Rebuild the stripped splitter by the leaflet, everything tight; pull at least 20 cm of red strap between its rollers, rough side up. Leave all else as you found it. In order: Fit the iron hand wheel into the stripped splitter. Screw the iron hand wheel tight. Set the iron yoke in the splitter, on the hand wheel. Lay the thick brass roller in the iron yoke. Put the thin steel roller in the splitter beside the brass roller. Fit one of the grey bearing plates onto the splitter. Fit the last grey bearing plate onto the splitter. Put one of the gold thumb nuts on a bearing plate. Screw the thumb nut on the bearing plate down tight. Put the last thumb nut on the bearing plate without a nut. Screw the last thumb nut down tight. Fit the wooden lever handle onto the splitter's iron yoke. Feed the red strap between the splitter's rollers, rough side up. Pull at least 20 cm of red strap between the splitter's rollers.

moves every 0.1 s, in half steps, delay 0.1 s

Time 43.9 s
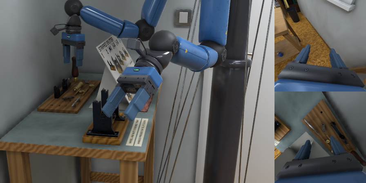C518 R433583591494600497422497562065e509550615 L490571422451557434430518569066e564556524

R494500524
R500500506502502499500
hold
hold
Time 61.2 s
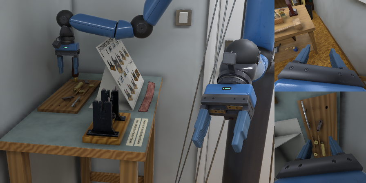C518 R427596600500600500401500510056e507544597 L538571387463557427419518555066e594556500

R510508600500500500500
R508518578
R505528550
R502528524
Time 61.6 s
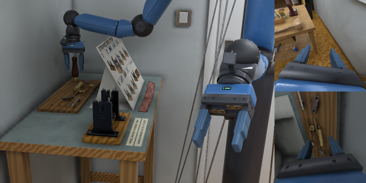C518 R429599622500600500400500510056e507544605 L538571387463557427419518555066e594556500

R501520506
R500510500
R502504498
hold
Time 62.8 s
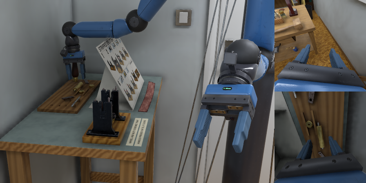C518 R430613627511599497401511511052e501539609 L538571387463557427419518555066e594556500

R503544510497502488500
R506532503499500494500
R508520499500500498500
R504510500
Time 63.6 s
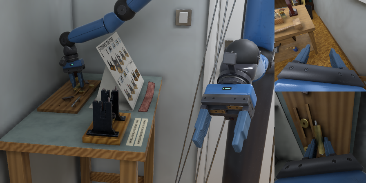C518 R431622629519598495403519512028e488528613 L538571387463557427419518555066e594556500

hold
hold
hold
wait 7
R502476500
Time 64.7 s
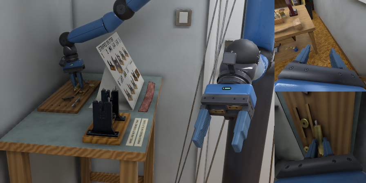C518 R431622629519598495403520512021e488527613 L538571387463557427419518555066e594556500

R502450498
R499426494
R498412484
R496420462
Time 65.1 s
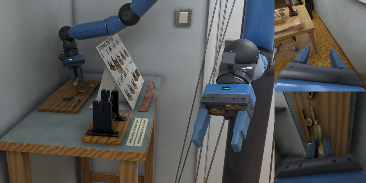C518 R431613628519598495403520512021e495534611 L538571387463557427419519555066e594556500

R494438438
R492456416
R490470400
R490476394
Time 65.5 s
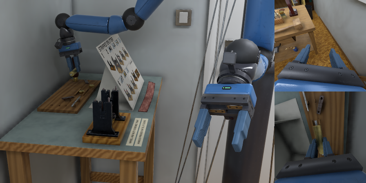C518 R430599616519598495403520512021e498537605 L538571387463557427419518555066e594556500

R490476393
R490474393
R490474394
R490474394
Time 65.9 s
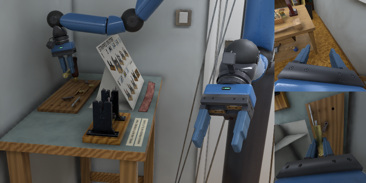C518 R428594592520598495403520512021e497537595 L538571387463557427419518555066e594556500

R492476394
R490476394
R490476394
R494474396498500502500
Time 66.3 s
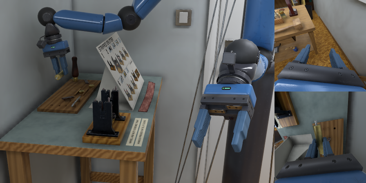C518 R426590568520598495403520512021e493533585 L538571387463557427419518555066e594556500

R502474401496500502500
R517474410494500505500
R532474418493500507500
R552474431489500507500
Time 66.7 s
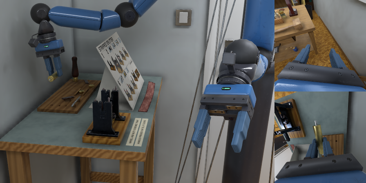C518 R426585546517598493402518512021e492530575 L538571387463557427419518555066e594556500

R567474441487500509500
R582476450485500513500
R592476455483500514500
R596476456481500514500
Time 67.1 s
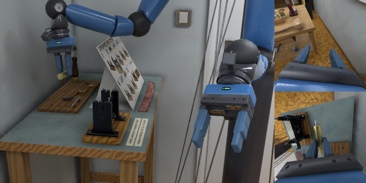C518 R440579532509598484401511511021e506540574 L538571387463557427419518555066e594556500

R594476457481500514500
R592480459485500512500
R587486463489500509500
R574508471496500500500
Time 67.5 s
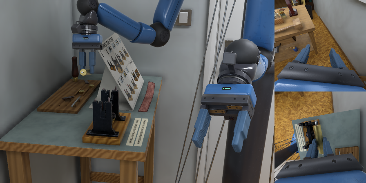C518 R461575523499596472401502510021e524550578 L538571387463557427419518555066e594556500

R560532478507500489500
R541556490520500478500
R524570500526500473500
R512556503522500478500
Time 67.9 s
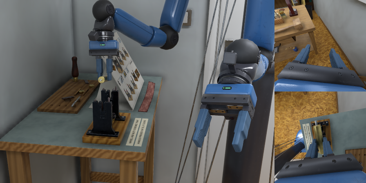C518 R475582518505597477401508510021e531552578 L538571387463557427419518555066e594556500

R506536503517500484500
R502516502509500491500
R502504502
hold
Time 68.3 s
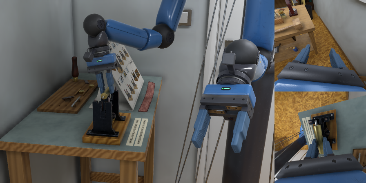C518 R477591518518598490403519512021e526550574 L538571387463558427419518555066e594556500

hold
hold
hold
hold
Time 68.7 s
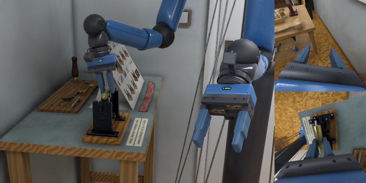C518 R477591518518598490403519512021e527550574 L538571387463557427419518555066e594556500

hold
R500514502502500518500
R498530502505502532500
R500532500505502528500
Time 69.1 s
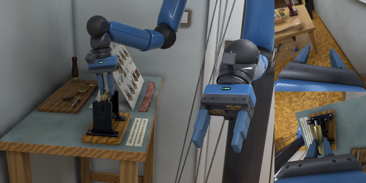C518 R476594518509599491401510512022e528551575 L538571387463557427419518555066e594556500

R500530500503502514500
R500524500502500504500
R498514498
R498508500
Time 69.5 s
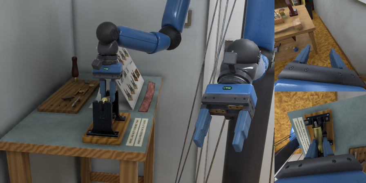C518 R477598518500600493401501514022e533552577 L538571387463557427419518555066e594556500

R498508502498500502500
R498510502500500502500
R500514502504500500500
R500514502504500498500
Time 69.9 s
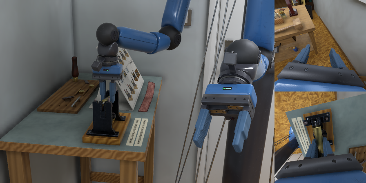C518 R476599518499600495401500514022e533552577 L538571387463557427419518555066e594556500

R500516500502500498510
R500512500500500500500
hold
hold
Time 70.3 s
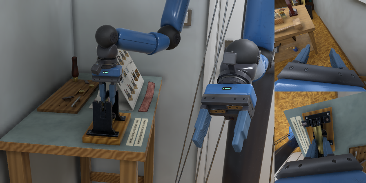C518 R476601518500600498401500514029e532552576 L538571387463557427419518555066e594556500

hold
hold
hold
hold
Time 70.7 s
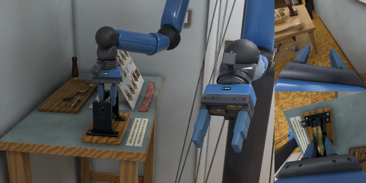C518 R476602518500600497401500514032e533552576 L538571387463557427419518555066e594556500

R499488494492500501508
R497482486486500503500
R497492490
R500508496
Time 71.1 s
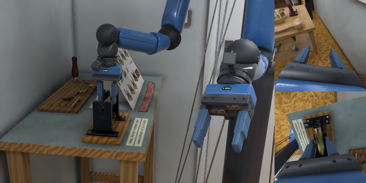C518 R476600517499600491401500514040e533552577 L538571387463557427419518555066e594556500

R502510498
hold
hold
R500500500500500500460
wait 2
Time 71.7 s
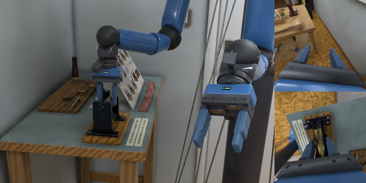C518 R476601516499600491401500514040e534552577 L538571387463557427419518555066e594556500

hold
hold
hold
hold
hold
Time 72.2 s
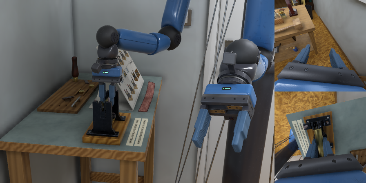C518 R476601516499600491401500514022e534552577 L538571387463557427419518555066e594556500

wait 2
R500480502
R500458502
R500444500502500500500
R500440500506498499500
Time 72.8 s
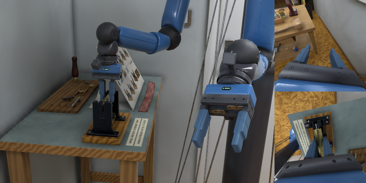C518 R476597517499600491401500514021e533552577 L538571387463557427419518555066e594556500

R500462500506498499500
R502492500504500500500
R502510500
R500512500
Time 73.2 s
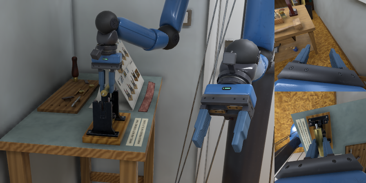C518 R476590517499600495401500513021e531551574 L538571387463557427419518555066e594556500

hold
hold
hold
hold
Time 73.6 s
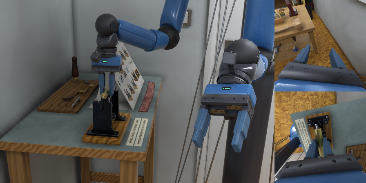C518 R476592517499600495401500513021e532551575 L538571387463557427419518555066e594556500

hold
R500512500502500498500
R500524500
R500524500
R502520500
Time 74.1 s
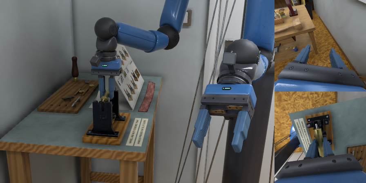C518 R476595516500600496401501513021e531551574 L538571387463557427419518555066e594556500

R502518498
R500514498
R500510498
R500506500
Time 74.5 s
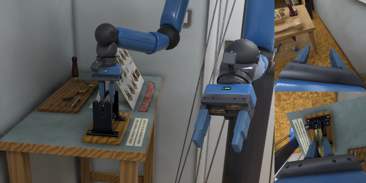C518 R476599516500600496401501513021e532551575 L538571387463557427419518555066e594556500

R502504502
R502502504
R500502504504500500500
R500504504508500499500
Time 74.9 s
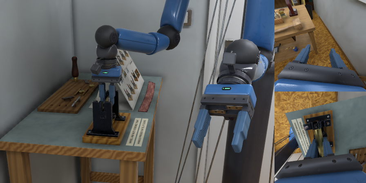C518 R476601516500600496401500513021e532552575 L538571387463557427419518555066e594556500

R500506500506500499500
R500508498504500500510
hold
hold
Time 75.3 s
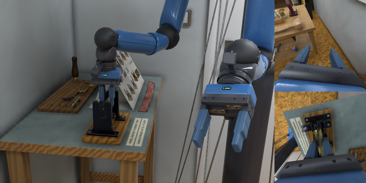C518 R476602516500600500401500513022e531551574 L538571387463557427419518555066e594556500

hold
hold
hold
hold
R488466505500504500500
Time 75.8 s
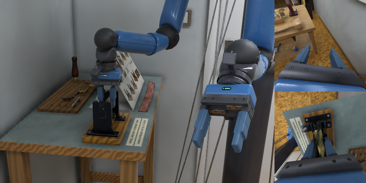C518 R476603516501600500401500513031e531551574 L538571387463557427419518555066e594556500

R473436511500506500500
R443448518500512500500
R418476526500518500500
R405486531500520500500
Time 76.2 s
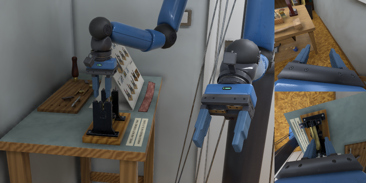C518 R470593519500600500402500518031e527549572 L538571387463557427419518555066e594556500

R403490532500520500500
R412496529500518500500
R428506525500516500500
R451524517500510502500
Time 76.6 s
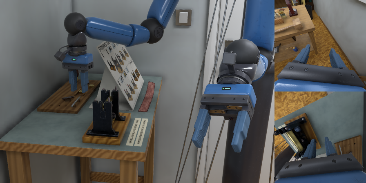C518 R449592525501600500406501533031e514544570 L538571387463557427419518555066e594556500

R475538508500504502500
R492528503500502502500
hold
hold
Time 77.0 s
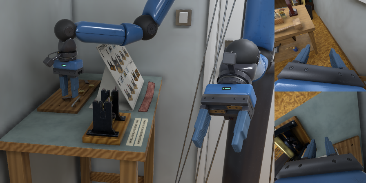C518 R442598528501600500407501538031e509541569 L538571387463557427419518555066e594556500

hold
hold
B498494500
B495484500
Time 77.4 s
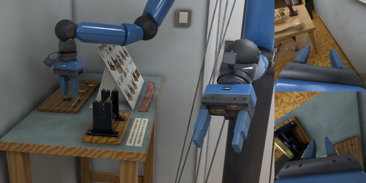C518 R442598528500600500407500538031e510541569 L538571387463557427419518555066e594556500

B491473501
B488465501
B486459501
B485456501
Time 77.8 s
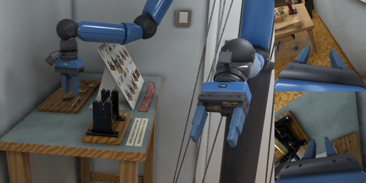C518 R441598537500600501407500538031e509541580 L538572397463558427419518555066e594556511

B485458502
B487463502
B490470501
B493479500
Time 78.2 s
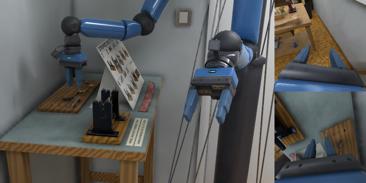C518 R440598558500600499407500537031e508541600 L538571419464557426418519555066e593556531

B497490500
hold
hold
hold
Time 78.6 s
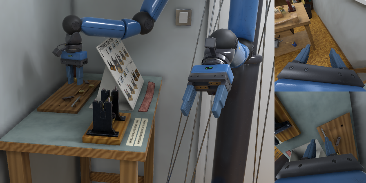C518 R440598564500600499407500537031e508541606 L537571425464557426418519555066e593556537

hold
hold
hold
hold
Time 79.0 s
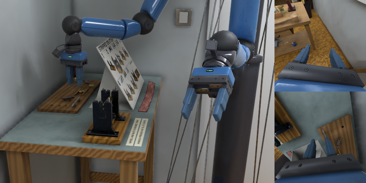C518 R440598563500600500407500537031e508541605 L537572423464558427418518555066e593556536

hold
R500500498
R500500498500500500515
R495508512500488500500
